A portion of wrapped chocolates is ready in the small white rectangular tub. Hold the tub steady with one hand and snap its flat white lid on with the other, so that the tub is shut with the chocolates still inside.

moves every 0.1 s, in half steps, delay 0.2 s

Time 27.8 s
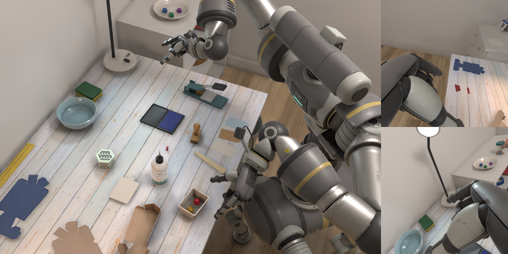C548 R484724533416555495501509600061t513489603i513589604m505537563r491533558l483532551e531667580 L521726400426568498494495600061t513511603i513411604m505463563r491466556l482467551e604708368

R487494555478528501500l500501499e525516543
R486496567471536501500e528526553
R486502576465542500500r500501499e530538563
R486510584457546500500e533552566
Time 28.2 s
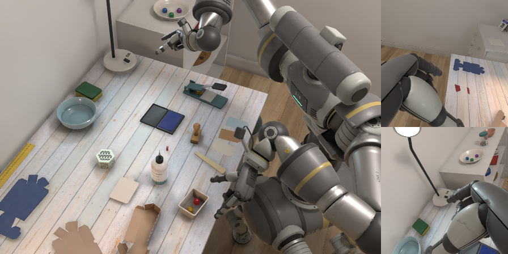C548 R481723545416554504521526594061t513489603i513589604m505537562r491533557l482533550e536671590 L521726400426568498494495600061t513511603i513411604m505463563r491466556l482467551e604708368

R488522585452550498500e533562568
R491534581447552495500e530574563
R493550570442552492500e525588558
R491564554439550488500e516600549
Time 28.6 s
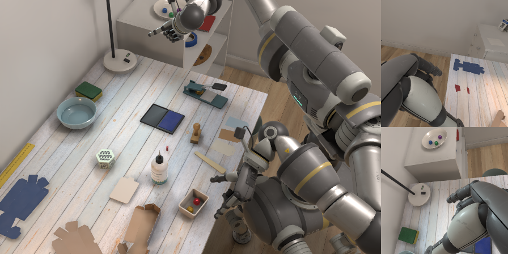C548 R479727563421559514552555565061t513489603i513589604m505537562r492534556l482533550e543685604 L521726400426568498494495600061t513511603i513411604m505463563r491466556l482467551e604708368

R488576536438546484500e505608536
R486582512438542483500e495616522
R483586482439538478500e481614507
R478584454440532474500e470612489
